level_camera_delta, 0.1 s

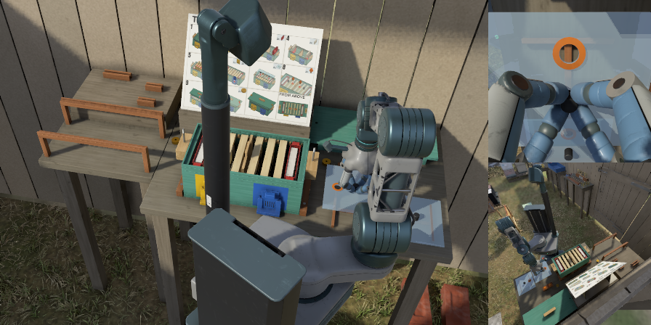R 336 1110 1031, 0 100 0, 83 0 56, 10, tips 0 -15 155, 15 0 155, 0 14 155, -15 0 155. Base. Camera 1223, 1 70 71, 100 -2 0

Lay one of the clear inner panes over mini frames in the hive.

R491448504500500500490t500523486i467500476m500466475r533500476 B500500500
